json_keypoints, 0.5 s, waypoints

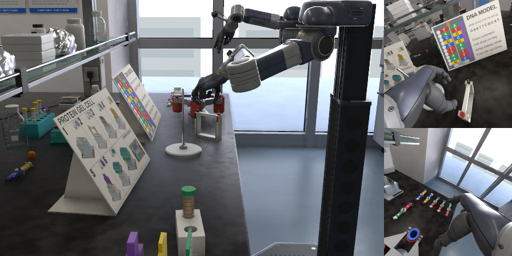R 397 -584 317, 32 -7 -95, 9 -99 10, 96, tips 15 -12 123, 24 106 124, 6 106 125, -10 40 66, -21 39 60. L 446 5 173, 10 -30 -95, -99 -12 -7, 50, tips 15 -14 124, 24 -79 125, 7 -79 126, -10 -41 66, -21 -39 60. Base. Camera 417 1668 545, 5 -96 -28, -100 -5 0
{"right": {"points": [358.6, -576.4, 430.2, 391.4, -527.0, 310.8, 402.1, -641.9, 322.5], "thumb": [14.7, -11.9, 123.0], "index": [24.0, 106.0, 124.2], "middle": [6.3, 106.4, 125.4], "ring": [-10.2, 40.3, 66.0], "little": [-21.2, 39.2, 59.6]}, "left": {"points": [433.6, 41.7, 287.1, 410.8, 1.1, 171.1, 480.5, 9.7, 175.7], "thumb": [14.7, -14.1, 124.3], "index": [23.7, -79.4, 125.2], "middle": [6.5, -79.5, 125.7], "ring": [-9.9, -40.7, 66.1], "little": [-21.1, -39.4, 59.5]}, "base": [0.0, 0.0, 0.000]}

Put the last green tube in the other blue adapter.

{"right": {"points": [358.4, -575.8, 430.4, 391.2, -526.4, 311.0, 401.8, -641.3, 322.8], "thumb": [14.9, -12.4, 122.8], "index": [23.9, 106.2, 124.4], "middle": [6.4, 106.2, 125.1], "ring": [-10.3, 41.0, 66.0], "little": [-20.8, 39.3, 59.7]}, "left": {"points": [408.4, 240.7, 285.0, 392.0, 196.3, 169.2, 459.6, 216.0, 173.6], "thumb": [14.8, -13.4, 124.3], "index": [23.7, -79.5, 125.2], "ring": [-9.9, -40.7, 65.7], "little": [-20.9, -39.4, 59.6]}}
